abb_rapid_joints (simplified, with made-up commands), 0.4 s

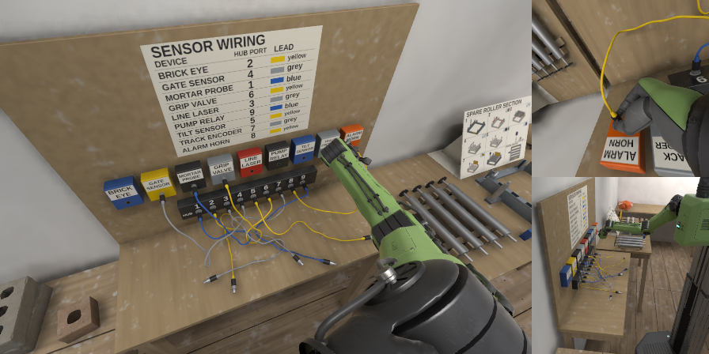R joints 18 45 68 -63 -111, 494 -685 1061, 31 -95 -6, 7 9 -99, 3, tips 15 34 124, 17 59 126, 7 45 63, -10 43 55. Torso joints 868. Base. Head -34 46. Camera 116 -46 1625, 58 -39 -72, -56 -83 0
MoveAbsJ [17.9,45.0,67.8,-63.4,-111.4], v10, fine, tool0;
g_MoveTo 2.7;
Set_thumb [15.1,34.2,124.4];
Set_index [16.7,59.1,126.1];
Set_middle [6.8,44.8,62.8];
Set_ring [-10.0,43.1,55.3];
Set_torso [868.2];
Set_base [0.0,0.0,0.0];
Set_head [-34.3,45.8];

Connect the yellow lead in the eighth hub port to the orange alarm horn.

MoveAbsJ [19.7,44.4,66.1,-62.9,-112.6], v20, fine, tool0;
g_MoveTo 0.0;
Set_thumb [18.2,57.2,116.4];
Set_index [19.8,35.1,116.1];
Set_middle [6.8,44.8,62.7];
Set_ring [-10.0,43.2,55.2];
Set_base [-0.1,0.0,0.0];
